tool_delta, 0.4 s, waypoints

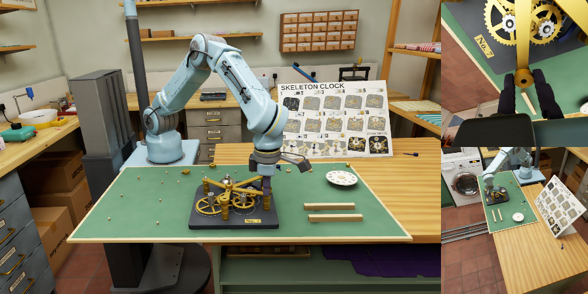R 101 390 648, 1 100 1, 22 -1 98, 24. Base. Camera 482, -2 38 93, 100 5 0

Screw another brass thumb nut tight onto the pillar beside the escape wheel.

R511504502501500608476 B500500500
